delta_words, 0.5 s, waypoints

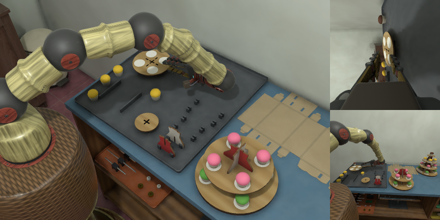R -47 1030 1180, -70 27 66, 20 96 -18, 30. Base. Camera 1899, -5 74 67, 100 7 0

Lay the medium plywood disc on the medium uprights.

R left 4 down 27 away 3 tipaway 0 B500500500
